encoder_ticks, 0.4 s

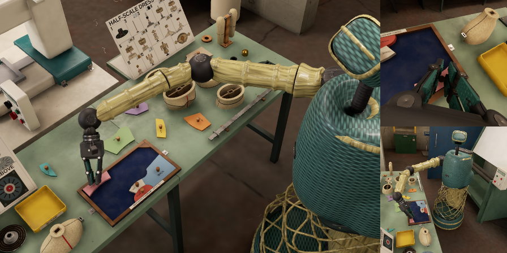R joints 85 13 88 55 128 67 -70, 926 145 812, -15 66 -73, 98 22 -1, 13. Torso joints 520. Camera 385 977 2176, 13 -64 -76, -99 -17 -2
3018,2197,3053,2678,3502,2807,1250,13,520

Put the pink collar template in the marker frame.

3015,2190,3054,2663,3502,2811,1242,0,520
